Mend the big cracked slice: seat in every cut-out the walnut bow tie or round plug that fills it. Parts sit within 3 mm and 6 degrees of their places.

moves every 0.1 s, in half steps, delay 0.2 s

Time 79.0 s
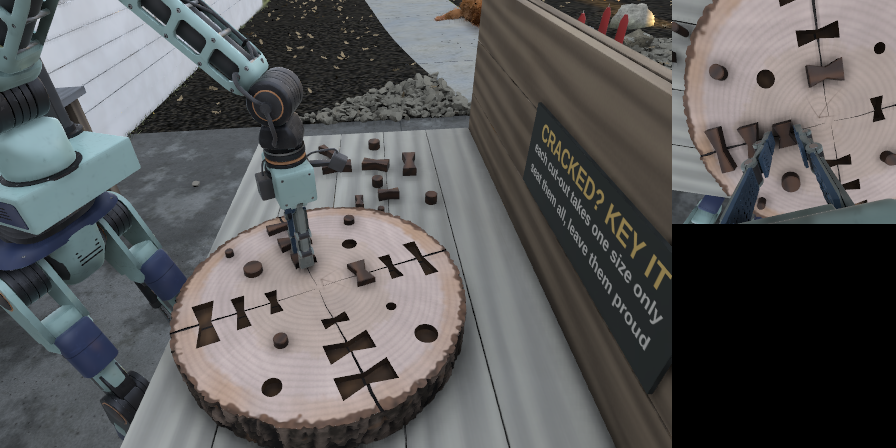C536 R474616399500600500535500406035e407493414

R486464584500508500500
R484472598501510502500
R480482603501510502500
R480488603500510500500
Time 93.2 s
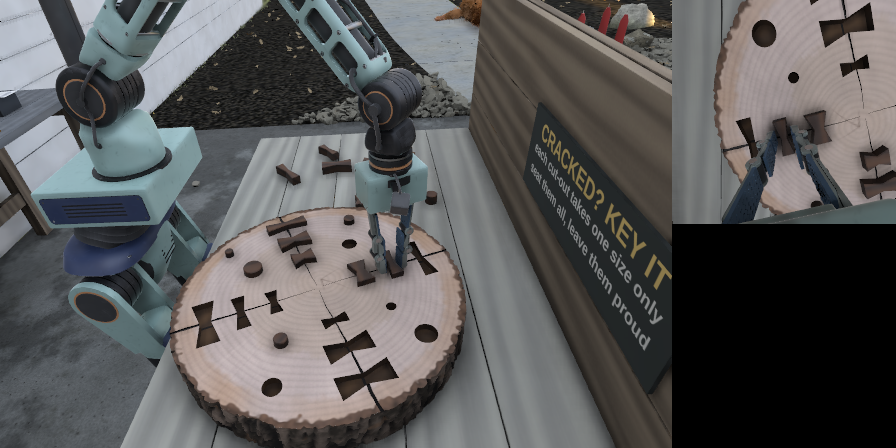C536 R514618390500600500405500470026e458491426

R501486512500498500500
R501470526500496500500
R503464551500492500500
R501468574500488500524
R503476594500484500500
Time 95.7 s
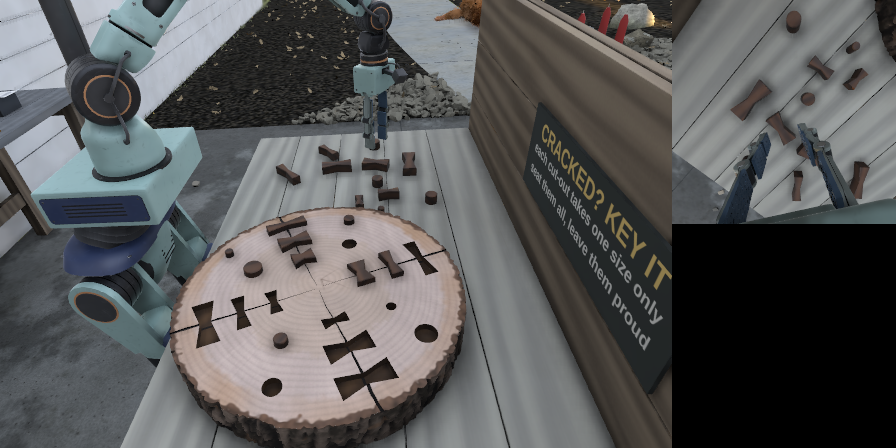C536 R518615507501600499443500418050e451494477

R504524599502486499500
R503526587502486499500
R503526565502488499500
R501524545502492499500
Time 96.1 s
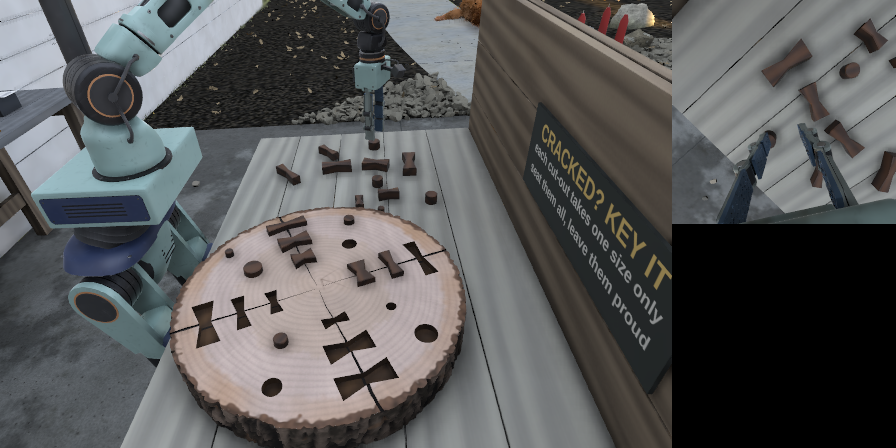C536 R519620529501600499453500412050e453506487

R502520528502496499500
R500514514
R502508506
hold
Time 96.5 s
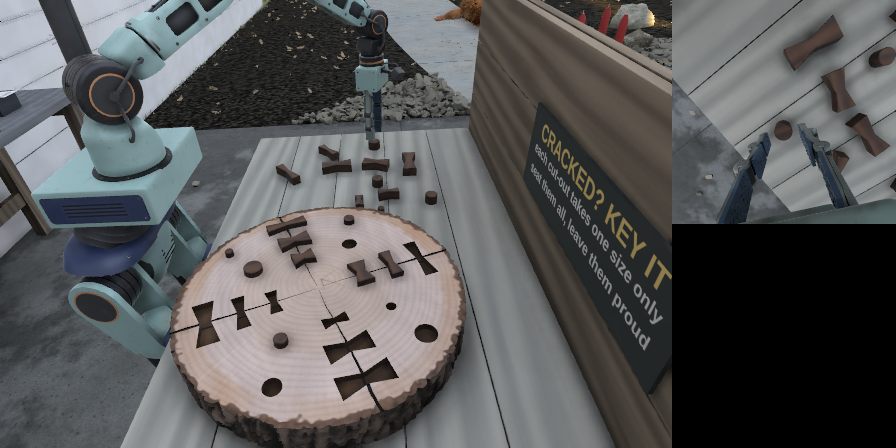C536 R519624538501600500458500409050e455514493

hold
hold
R499514498
R499528498498500501500
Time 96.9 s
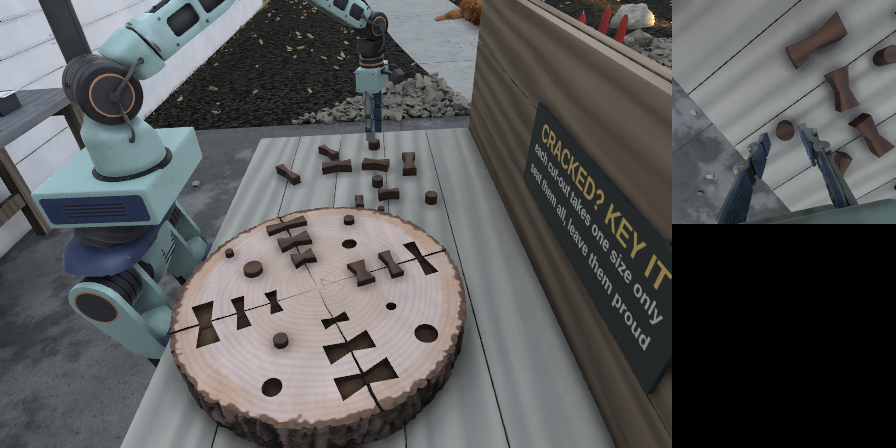C536 R519625538501600500458501409050e455515493

R499528498
R500518500
R500510500
hold
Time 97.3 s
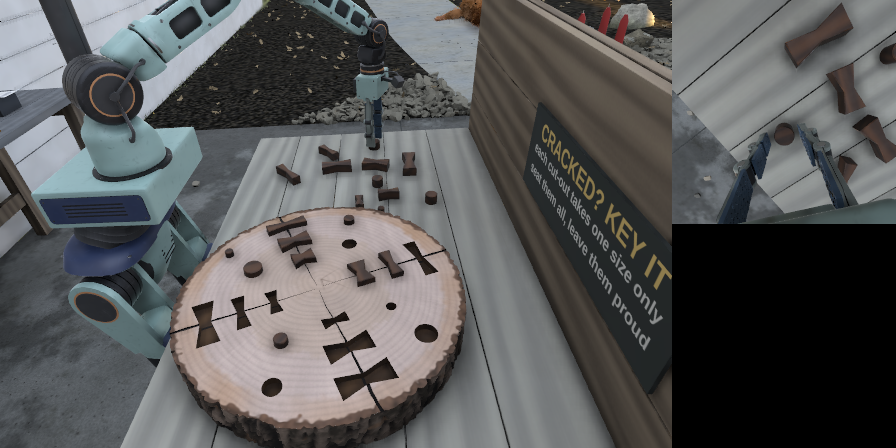C536 R519630538501600499458500409050e456518494

hold
R500500500500500500460
R500500500500500500460
R500500500500500500460
R500500500500500500460
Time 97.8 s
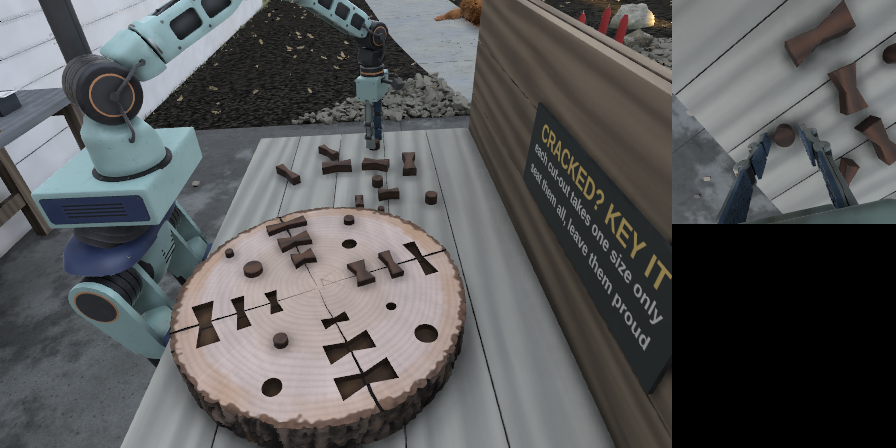C536 R519631538501600499458500409050e456519494

R500500500500500500490
R500500500500500500490
R500500500500500500490
hold
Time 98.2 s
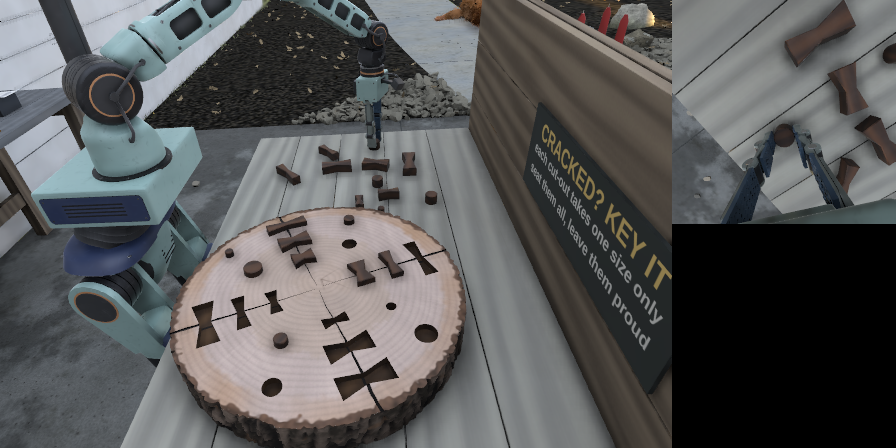C536 R519631538501600499458500409032e456519494

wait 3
R501482490
R500466476
R500456450
R499458426
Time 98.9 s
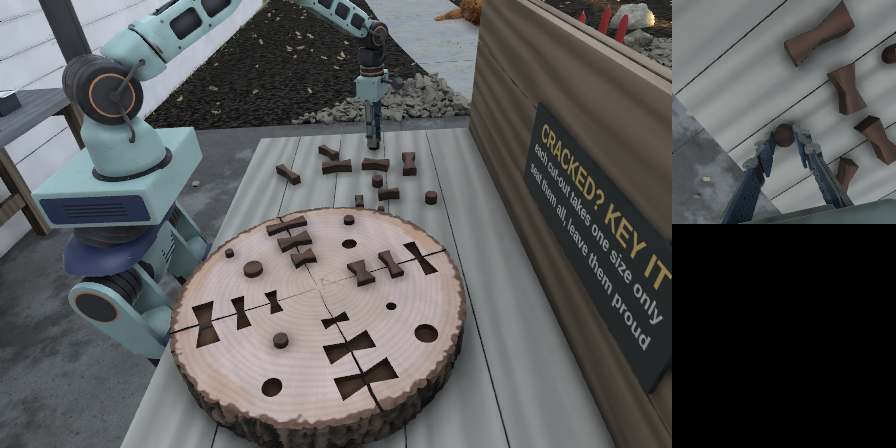C536 R519630537501600499458500409032e456517493

R501460408
R499466402
R498472397
R499474395
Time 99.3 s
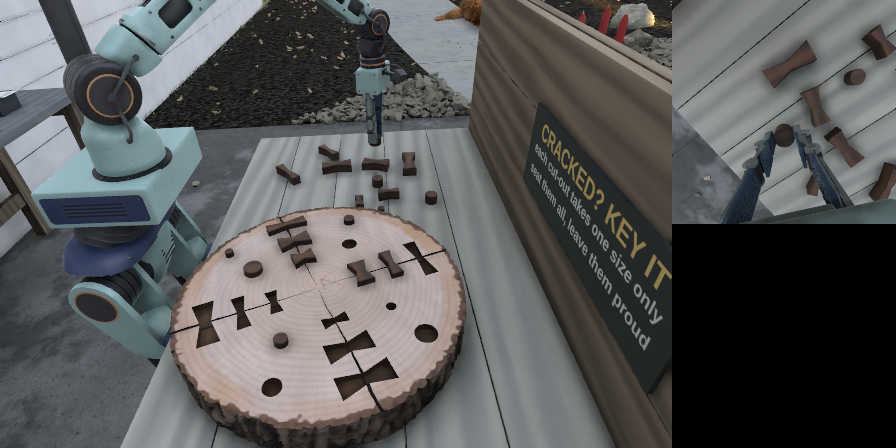C536 R519621523501600500458500409032e454504485

R499476395
R499478395
R501480393
R501482393
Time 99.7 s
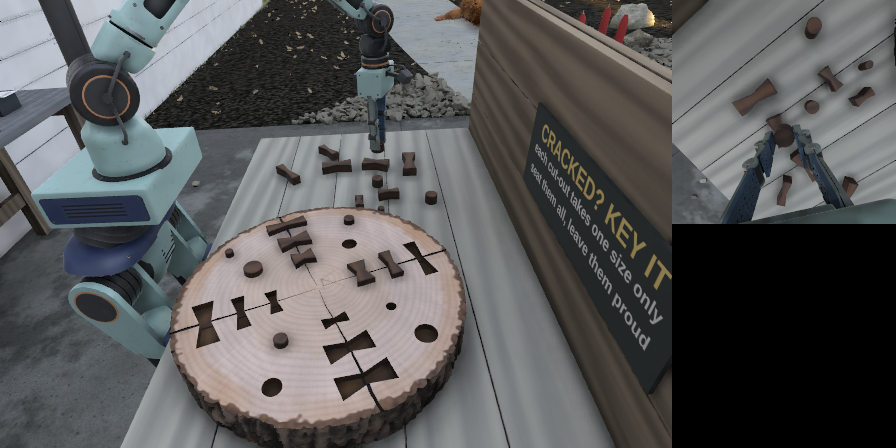C536 R518615500501600500458500409032e452493473

R500484392
R501484393
R502486395
R500486392
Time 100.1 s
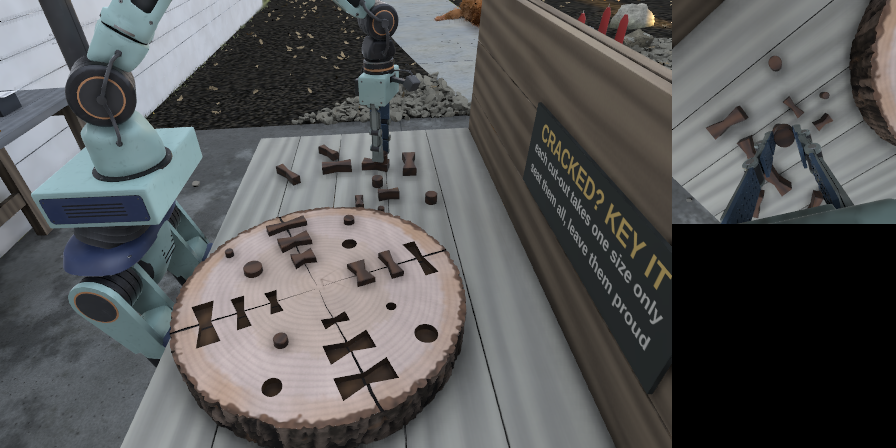C536 R518611476501600500458500409032e451486461

R500488392
R501490393
R502490395
R501490393
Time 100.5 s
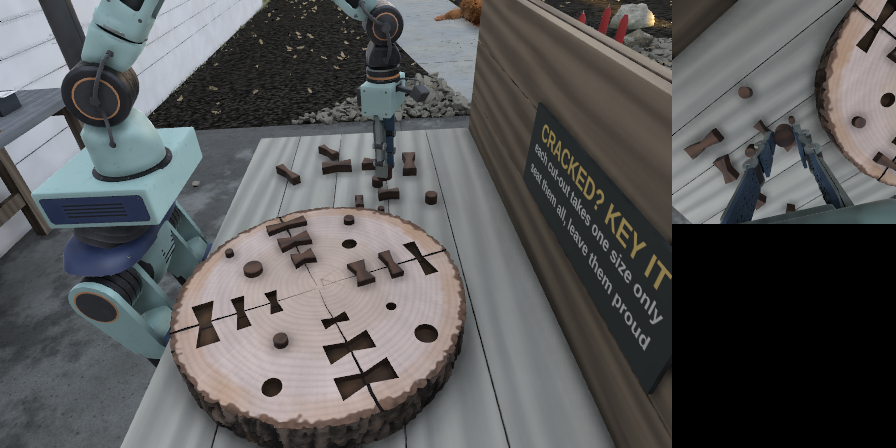C536 R518608455501600500458500409032e449483450

R501492391
R502494392
R502494395
R502494392
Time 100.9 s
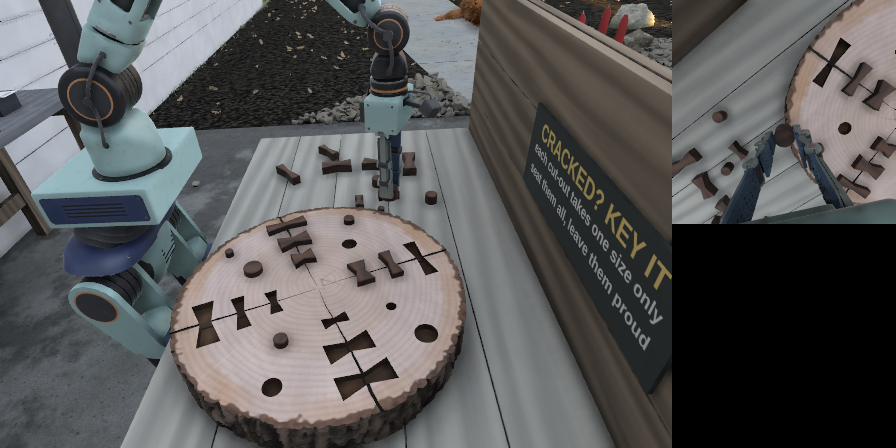C536 R518606428501600499458500409032e449482439

R501496391
R503500390
R503502390
R505502393
